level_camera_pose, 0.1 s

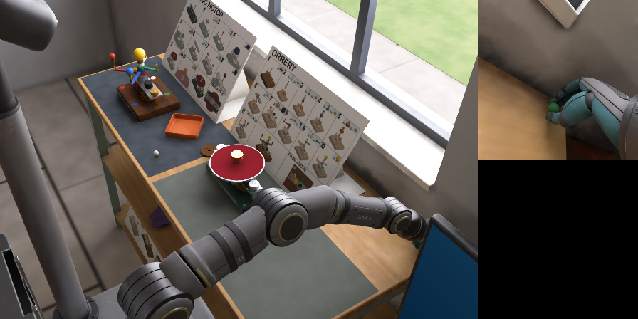R 452 1022 842, 13 98 12, 95 -16 25, 14, tips 13 24 104, 20 50 105, 6 51 105. Base. Camera 1043, 0 66 75, 100 0 0
R613756461513598512595484525014t500500500i500500500m500500500 B500500500

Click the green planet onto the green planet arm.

R613756461513598512595484525000t501509498i499496499m500497499
